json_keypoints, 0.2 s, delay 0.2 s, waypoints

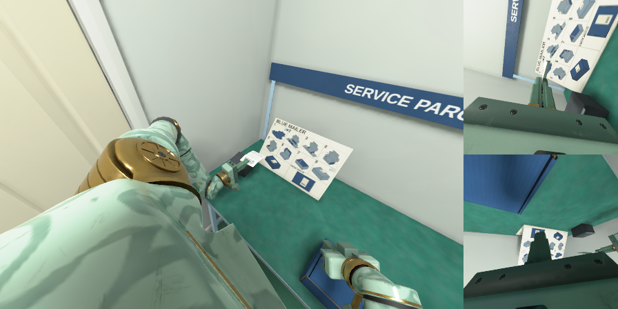R 416 63 191, 44 53 -72, -81 59 -6, 0. L 402 478 212, 98 14 12, 12 0 -99, 0. Base. Head 58 41. Camera 73 72 717, 39 64 -66, 85 -52 0
{"right": {"points": [363.6, -1.4, 277.6, 424.2, 56.8, 191.4, 408.0, 68.5, 190.2]}, "left": {"points": [284.2, 461.2, 197.3, 403.4, 477.6, 201.8, 401.0, 477.6, 221.8]}, "base": [0.0, 0.0, 0.000], "head": [1.019, 0.723]}

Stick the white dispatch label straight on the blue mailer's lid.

{"right": {"points": [388.0, -16.0, 312.5, 439.4, 36.6, 217.2, 422.0, 46.8, 215.6]}, "left": {"points": [296.0, 383.0, 221.3, 412.0, 392.5, 252.1, 405.3, 392.5, 270.9]}, "base": [0.1, 0.5, 0.000], "head": [1.010, 0.723]}
